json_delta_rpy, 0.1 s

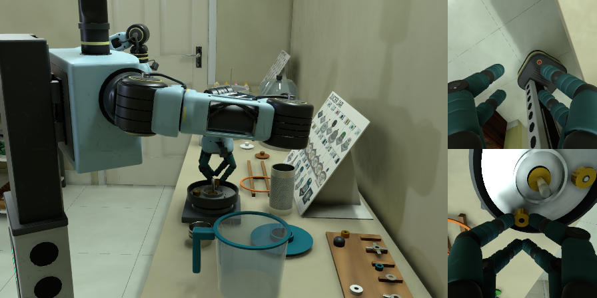R 355 -9 82, 5 15 -99, -95 30 -1, 13, tips 19 -15 130, 19 14 130, -19 5 130, -19 -6 130. L 289 392 215, 0 0 -100, 47 -88 0, 42, tips 18 29 131, 19 -29 131, -19 -29 131, -19 29 131. Base. Camera -199 -992 521, 48 82 -31, 87 -50 2

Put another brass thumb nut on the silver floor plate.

{"right": {"position": {"x": -0.1, "y": -0.4, "z": -1.4}, "grip": 0.00}, "left": {"grip": 0.38}}
